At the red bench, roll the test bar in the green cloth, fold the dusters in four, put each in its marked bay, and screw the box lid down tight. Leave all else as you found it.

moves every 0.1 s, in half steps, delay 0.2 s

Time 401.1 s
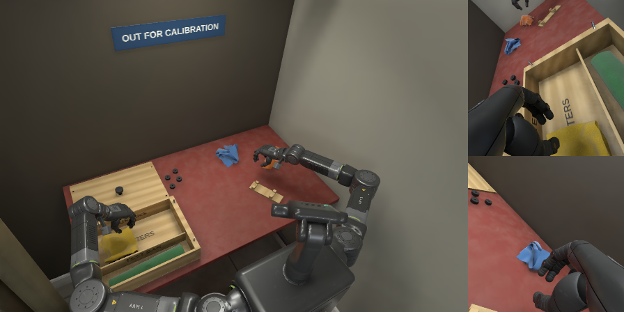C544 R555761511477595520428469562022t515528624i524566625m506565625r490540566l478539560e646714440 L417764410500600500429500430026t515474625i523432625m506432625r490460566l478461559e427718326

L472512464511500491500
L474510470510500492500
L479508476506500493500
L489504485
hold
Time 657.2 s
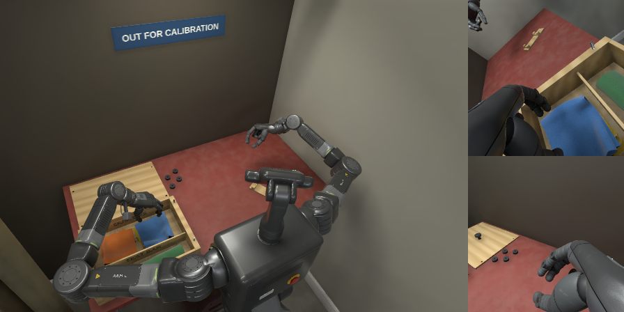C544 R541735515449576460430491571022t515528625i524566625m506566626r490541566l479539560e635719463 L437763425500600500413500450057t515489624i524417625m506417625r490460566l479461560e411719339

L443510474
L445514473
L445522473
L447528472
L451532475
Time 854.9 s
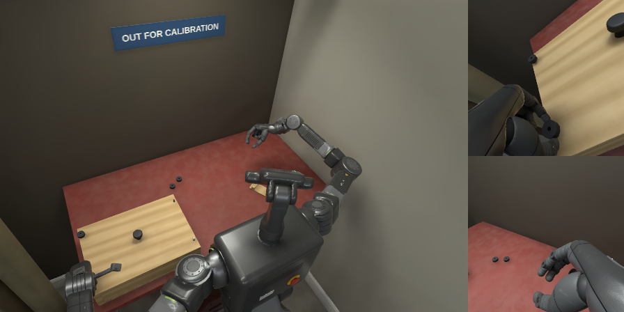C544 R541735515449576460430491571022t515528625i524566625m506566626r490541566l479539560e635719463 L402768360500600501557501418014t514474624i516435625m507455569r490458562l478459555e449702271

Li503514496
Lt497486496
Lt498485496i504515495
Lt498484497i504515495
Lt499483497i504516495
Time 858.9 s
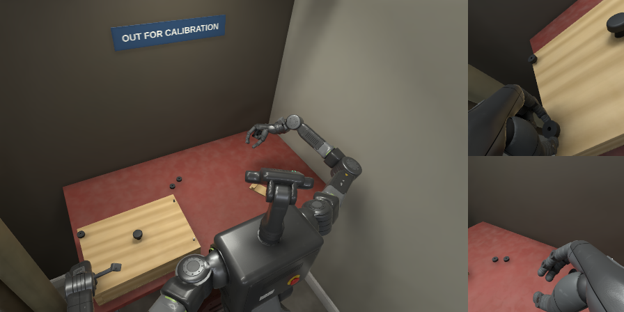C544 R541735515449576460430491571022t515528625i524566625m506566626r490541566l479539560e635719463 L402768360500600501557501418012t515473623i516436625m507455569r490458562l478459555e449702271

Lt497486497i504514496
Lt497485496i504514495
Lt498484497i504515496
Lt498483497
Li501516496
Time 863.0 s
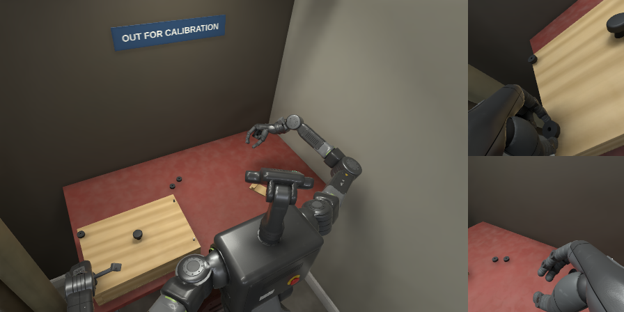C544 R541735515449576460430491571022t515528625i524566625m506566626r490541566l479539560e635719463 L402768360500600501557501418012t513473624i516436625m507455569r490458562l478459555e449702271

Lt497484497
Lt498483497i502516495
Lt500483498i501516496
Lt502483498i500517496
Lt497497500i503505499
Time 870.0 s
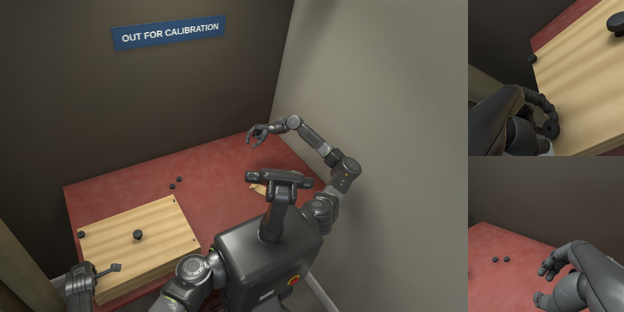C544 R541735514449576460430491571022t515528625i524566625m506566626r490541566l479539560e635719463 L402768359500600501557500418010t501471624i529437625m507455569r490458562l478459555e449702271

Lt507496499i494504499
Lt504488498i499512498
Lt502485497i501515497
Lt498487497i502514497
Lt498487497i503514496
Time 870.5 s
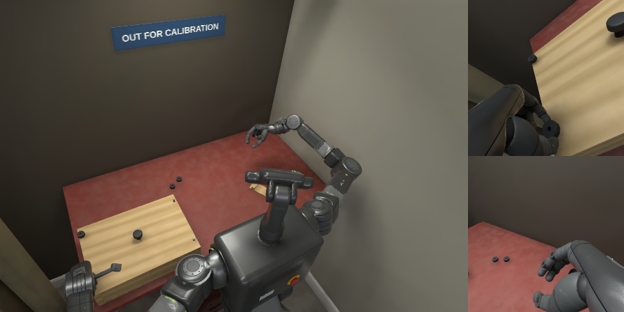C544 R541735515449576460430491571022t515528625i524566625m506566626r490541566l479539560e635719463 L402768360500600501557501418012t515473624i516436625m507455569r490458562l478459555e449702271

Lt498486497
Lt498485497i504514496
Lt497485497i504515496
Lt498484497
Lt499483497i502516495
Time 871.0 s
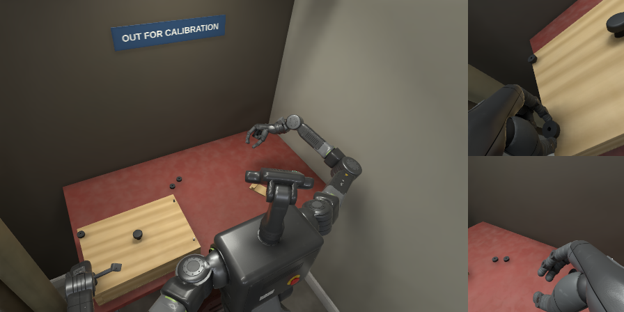C544 R541735515449576460430491571022t515528625i524566625m506566626r490541566l479539560e635719463 L402768360500600501557501418010t511472624i520437626m507455569r490458562l478459555e449702271

Lt500483497i500516495
Li499516495
Lt496498500i503503500
Lt495501500i504500500
Lt496502500
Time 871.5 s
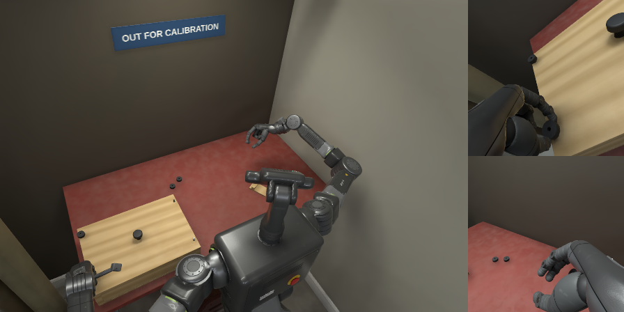C544 R541735515449576460430491571022t515528625i524566625m506566626r490541566l479539560e635719463 L402768360500600501557501418004t502467624i528441626m507455569r490458562l478459555e449702271

Lt500505500i499496499
Lt508508500i493493499
Lt513508500i487492500
Lt514506500i487495500
Lt509499499i492502499
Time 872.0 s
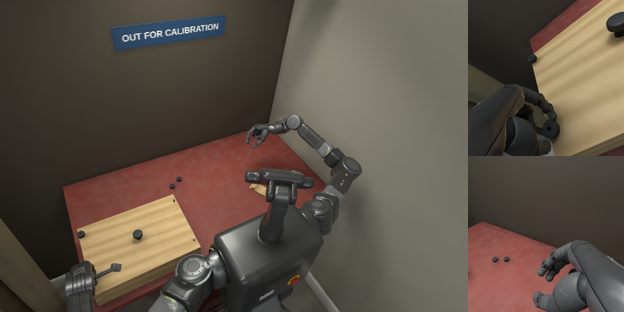C544 R541735515449576460430491571022t515528625i524566625m506566626r490541566l479539560e635719463 L402768360500600501557501418012t503473624i526435625m507455569r490458562l478459555e449702271

Lt505491498i497509498
Lt502485497i500515497
Lt499486497i502515497
Lt498487497
Lt498486497i504514496
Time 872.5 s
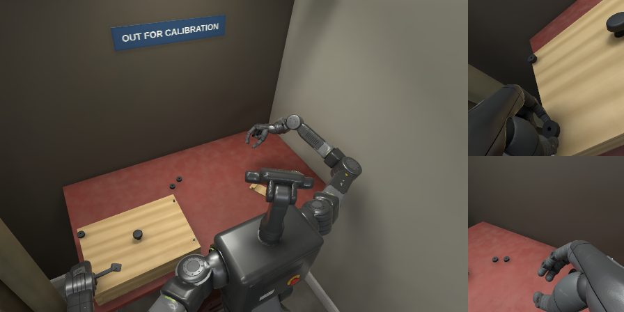C544 R541735515449576460430491571022t515528625i524566625m506566626r490541566l479539560e635719463 L402768360500600501557501418012t515473624i515436625m507455569r490458562l478459555e449702271

Lt498486497
Lt497485497i504515496
Lt497484497i503515495
Lt498483497i503516495
Lt499483497i501516495
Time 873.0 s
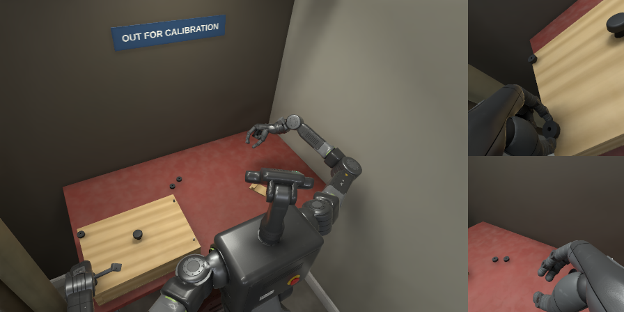C544 R541735515449576460430491571022t515528625i524566625m506566626r490541566l479539560e635719463 L402768360500600501557501418010t509471624i521437626m507455569r490458562l478459555e449702271

Li500517495
Lt496497500i503504500
Lt496500500i503501500
Lt495502500i503499499
Lt499504500i501497499
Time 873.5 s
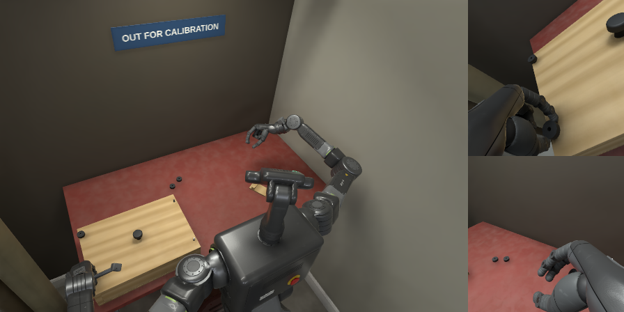C544 R541735515449576460430491571022t515528625i524566625m506566626r490541566l479539560e635719463 L402768360500600501557501418004t501467624i530441626m507455569r490458562l478459555e449702271

Lt505507500i495494500
Lt512508500i489493500
Lt515507500i486494500
Lt511502500i489499500
Lt506494499i495506499
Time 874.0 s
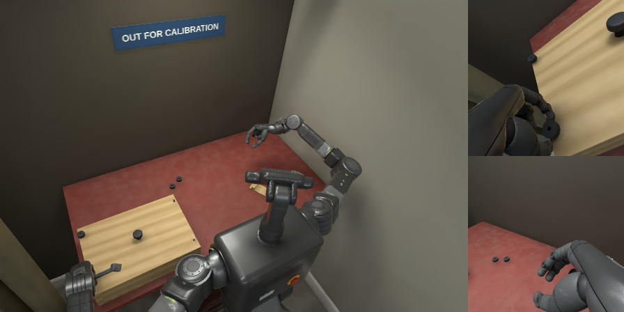C544 R541735514449576460430491571022t515528625i524566625m506566626r490541566l479539560e635719463 L402768359500600501557501418015t507475624i523434625m507455569r490458562l478459555e449702271

Lt503487498i500513498
Lt502485497i502515497
Lt498486497i502515496
Li503514496
Lt497486497i503515496
Lt497485496i504515495
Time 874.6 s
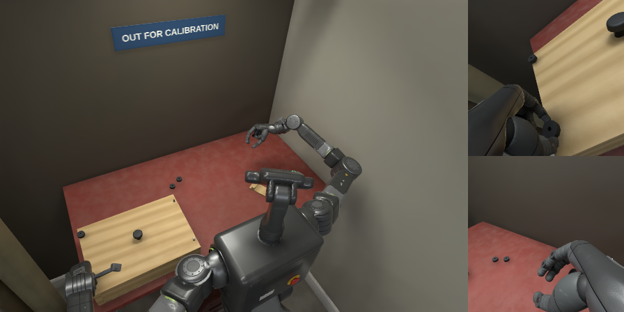C544 R541735515449576460430491571022t515528625i524566625m506566626r490541566l479539560e635719463 L402768360500600501557501418012t514473624i516436625m507455569r490458562l478459555e449702271

Lt497484497i504516495
Lt498483497
Lt499483497i502516495
Lt501483497i500517495
hold
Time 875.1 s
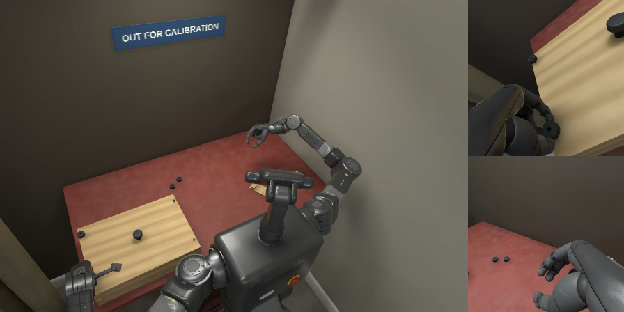C544 R541735515449576460430491571022t515528625i524566625m506566626r490541566l479539560e635719463 L402768360500600501557501418009t507471624i523437626m507455569r490458562l478459555e449702271

Lt497499500i503503500
Lt496502501i504499500
Lt497503500
Lt502505500i497495499
Lt509508500i491493500
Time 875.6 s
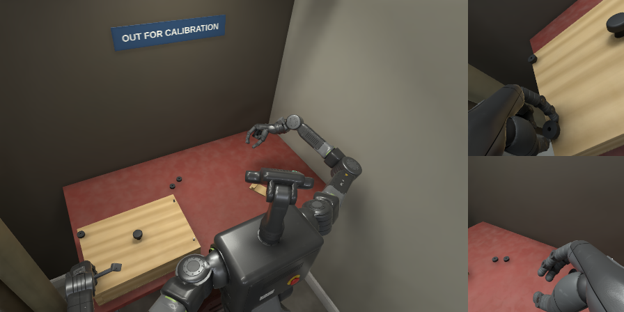C544 R541735515449576460430491571022t515528625i524566625m506566626r490541566l479539560e635719463 L402768360500600501557501418004t499468624i531441626m507455569r490458562l478459555e449702271

Lt514508500i486493500
Lt513504500i487497500
Lt508498499i492503499
Lt504490498i498510498
Lt502485497i501515497
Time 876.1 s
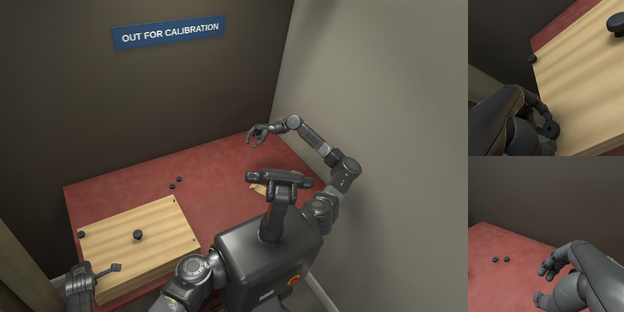C544 R541735515449576460430491571022t515528625i524566625m506566626r490541566l479539560e635719463 L402768360500600501557501418017t512476624i518433625m507455569r490458562l478459555e449702271

Lt499486497i503515496
Lt498486497
Lt498486497i504514496
Lt498485497i504514496
Lt498484497i504515496
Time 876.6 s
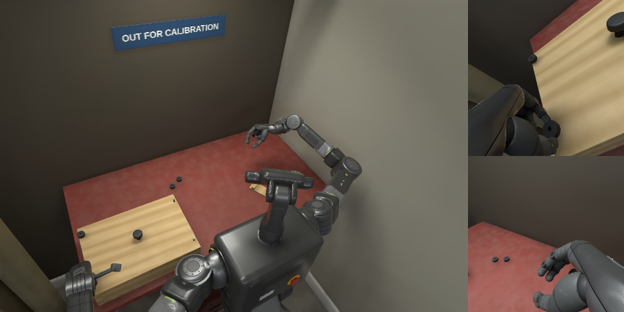C544 R541735514449576460430491571022t515528625i524566625m506566626r490541566l479539560e635719463 L402768360500600501557501418012t513473624i516436625m507455569r490458562l478459555e449702271

Lt498483497i503516495
Lt499483497i502516495
Lt500483497i500516495
Lt501483497i499516495
Lt495497499i503504499
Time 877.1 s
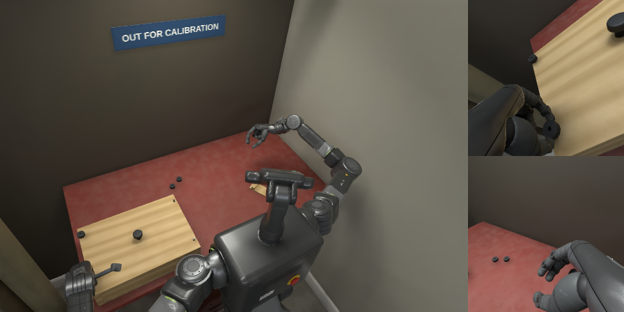C544 R541735515449576460430491571022t515528625i524566625m506566626r490541566l479539560e635719463 L402768360500600501557501418008t507470624i524438626m507455569r490458562l478459555e449702271

Lt493499499i504501499
Lt493500499i504500499
Lt498503500i500498500
Lt506507500i494494500
Lt513508500i488493500
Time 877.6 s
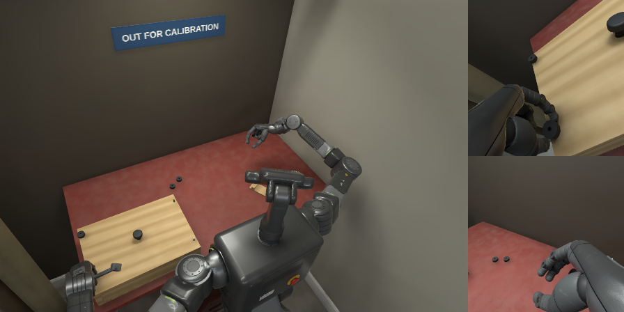C544 R541735515449576460430491571022t515528625i524566625m506566626r490541566l479539560e635719463 L402768360500600501557500418006t499468624i531440625m507455569r490458562l478459555e449702271

Lt514506500i486494500
Lt510501500i490500500
Lt505493499i496508499
Lt502486497i500514497
Lt502485497i502515497
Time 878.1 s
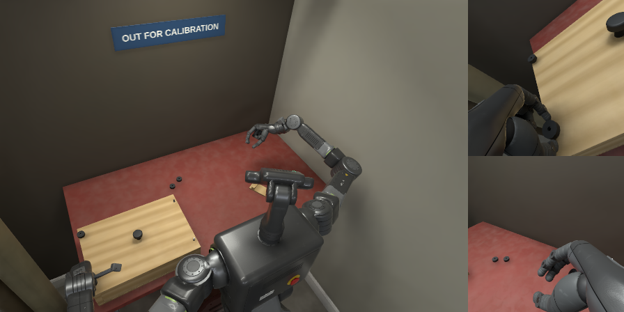C544 R541735515449576460430491571022t515528625i524566625m506566626r490541566l479539560e635719463 L402768360500600501557501418017t513476624i516432625m507455569r490458562l478459555e449702271

Lt498486497i502515496
Li504514496
Lt497486496i504515495
Lt497485496i505515495
Lt496484497i504516495
Lt496483497i503516495
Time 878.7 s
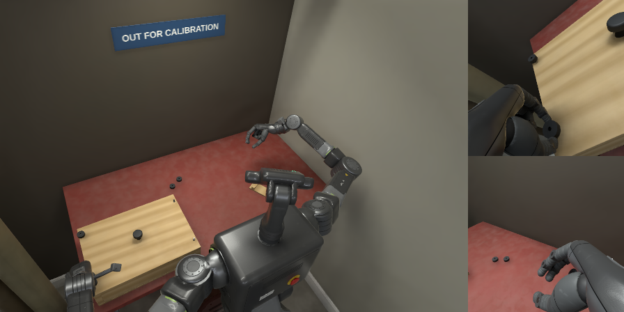C544 R541735515449576460430491571022t515528625i524566625m506566626r490541566l479539560e635719463 L402768360500600501557501418012t513473624i517436626m507455569r490458562l478459555e449702271

Lt497482497i502516495
Lt498482497i500516496
Li498516496
Lt490497499i503502500
Lt488499498i504500499
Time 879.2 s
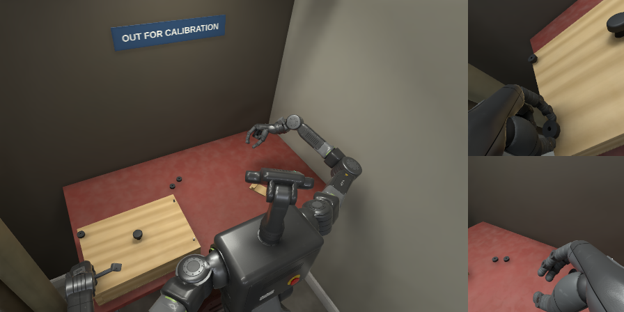C544 R541735514449576460430491571022t515528625i524566625m506566626r490541566l479539560e635719463 L402768359500600501557501418008t509470625i527439626m507455569r490458562l478459555e449702271

Lt492500498i503499499
Lt502505499i497495499
Lt510508500i490493500
Lt514507500i486493500
Lt512503500i488498500
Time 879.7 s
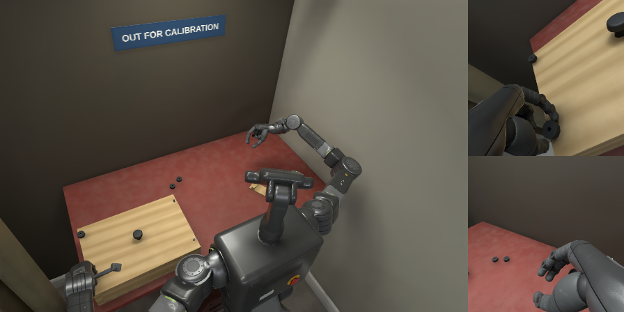C544 R541735515449576460430491571022t515528625i524566625m506566626r490541566l479539560e635719463 L402768360500600501557500418008t499470624i530438625m507455569r490458562l478459555e449702271

Lt507496499i494505499
Lt503488498i499512498
Lt502485497i502515497
Lt498486497i502515496
Lt498486497i503514496
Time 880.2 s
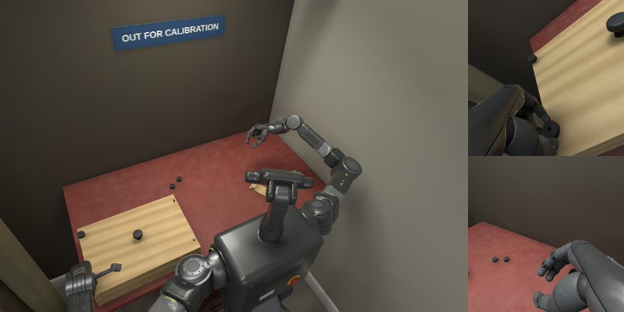C544 R541735515449576460430491571022t515528625i524566625m506566626r490541566l479539560e635719463 L402768360500600501557501418013t514474624i515435625m507455569r490458562l478459555e449702271

L501500502t498486497
Lt497485497i504515496
Lt497484496i505516495
Lt497484497
Lt497483497i502517495
Li500517495
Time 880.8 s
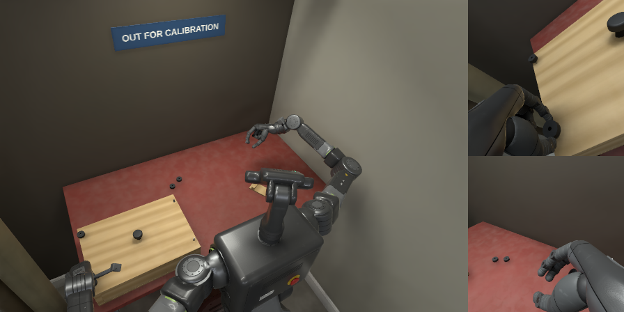C544 R541735514449576460430491571022t515528625i524566625m506566626r490541566l479539560e635719463 L402768359500600501557501418010t511471624i522437626m507455569r490458562l478459555e449702271

Lt498483497
Lt492496499i504504499
Lt490498499i505501500
Lt491500499i504500500
Lt499503499i499497499
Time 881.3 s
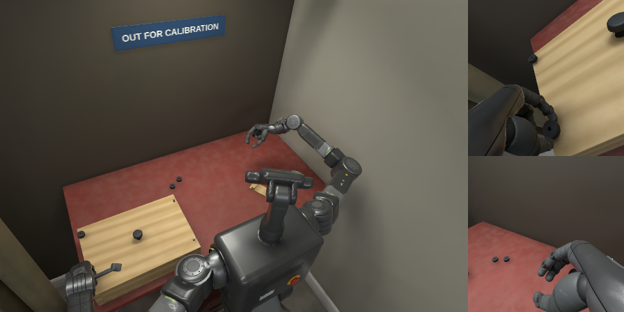C544 R541735515449576460430491571022t515528625i524566625m506566626r490541566l479539560e635719463 L402768360500600501557501418007t504469625i529440626m507455569r490458562l478459555e449702271

Lt507507499i492493499
Lt514508500i487492500
Lt514506500i487495500
Lt509499500i492502500
Lt504491498i497510498
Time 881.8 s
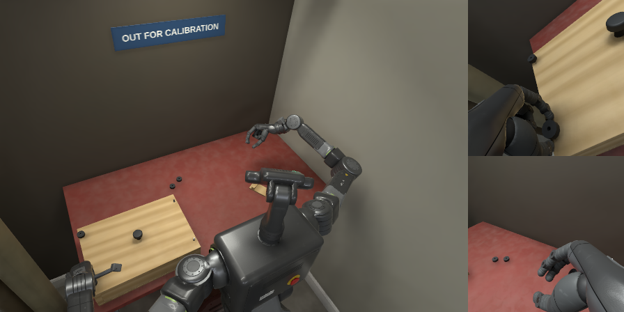C544 R541735515449576460430491571022t515528625i524566625m506566626r490541566l479539560e635719463 L402768360500600501557501418016t509475624i521432625m507455569r490458562l478459555e449702271

Lt502485497i501515497
Lt499485497i502515496
Lt498486497
Lt498486497i503514496
Lt498486497i504515496
Lt497485497i505515496
Lt496484497i504516496
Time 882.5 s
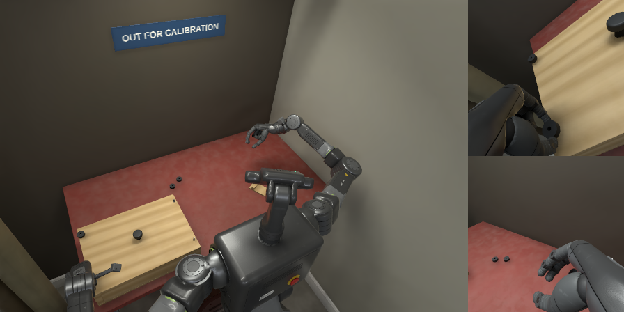C544 R541735514449576460430491571022t515528625i524566625m506566626r490541566l479539560e635719463 L402768360500600501557501418012t513472624i516436625m507455569r490458562l478459555e449702271

Lt497483497i503517495
Lt497483497i501517495
Lt498482497
Lt492495499i503504499
Lt491498498i505502499
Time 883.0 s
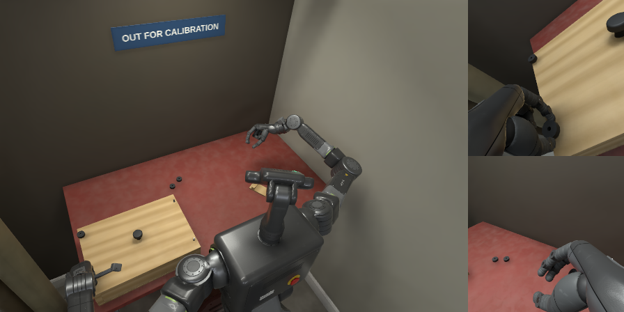C544 R541735515449576460430491571022t515528625i524566625m506566626r490541566l479539560e635719463 L402768360500600501557501418008t509470625i525439626m507455569r490458562l478459555e449702271

Lt491500498i505500499
Lt497502499i502498499
Lt504506500i495495500
Lt511508500i488493500
Lt515507500i486494500
